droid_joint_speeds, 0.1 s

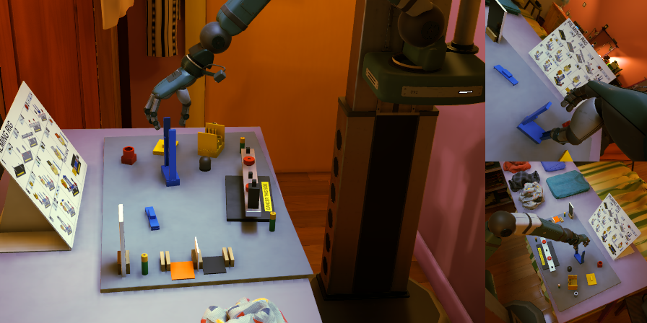R joints 84 43 95 4 -5, 139 -632 171, -5 -1 -100, 17 -99 0, 46, tips 15 16 124, 24 78 125, 7 77 125. Torso joints 715. Base. Camera 1719 -645 885, -88 11 -46, 11 99 4

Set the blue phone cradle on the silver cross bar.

[-0.01, 0.25, -0.02, -0.22, 0.00, 0.52, 0.000, 0.000, 0.000, 0.000, 0.000, 0.000, 0.000, 0.000, 0.000, 0.000, 0.000, 0.000, 0.00]
